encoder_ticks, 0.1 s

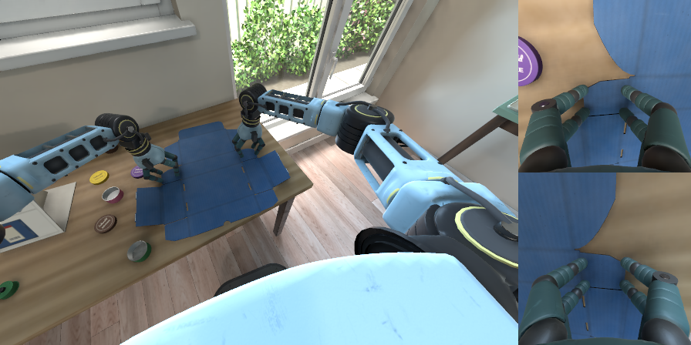R joints 76 29 -84 68 -95 79 -52, 572 -144 20, 0 14 -99, 1 -99 -14, 44, tips 19 -30 131, 19 29 131, -19 30 131, -19 -30 131. L joints 85 31 -100 70 -84 72 -53, 569 162 20, 0 -14 -99, 1 -99 14, 43, tips 19 30 131, 19 -30 131, -19 -30 131, -19 30 131. Torso joints 588. Base. Head -20 55. Camera 122 -25 536, 53 -20 -82, -35 -94 0
2907,2374,1095,2819,963,2950,1453,44,19,-30,131,19,29,131,-19,30,131,-19,-30,131,3013,2405,915,2841,1097,2867,1448,43,19,30,131,19,-30,131,-19,-30,131,-19,30,131,588,0,0,2048,1817,2677

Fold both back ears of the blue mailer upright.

2907,2365,1094,2814,961,2949,1457,44,19,-31,131,19,30,131,-19,30,131,-19,-31,131,3014,2396,915,2837,1097,2867,1453,43,19,30,130,19,-30,130,-19,-30,131,-19,30,131,588,0,0,2048,1817,2677
